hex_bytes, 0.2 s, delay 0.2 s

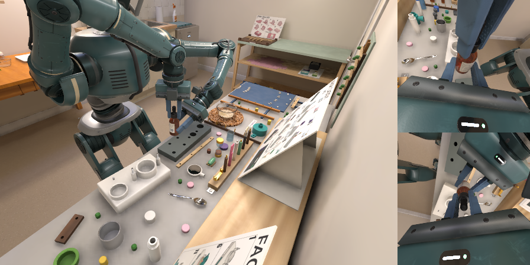R -72 381 629, -1 100 0, 100 1 -3, 22. L -67 438 632, -66 48 -58, -65 1 76, 35. Base. Camera 605, 2 59 81, 100 -4 0

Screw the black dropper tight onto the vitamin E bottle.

7FA7F88017F48107F9A8E805801801800800800FF2800800800
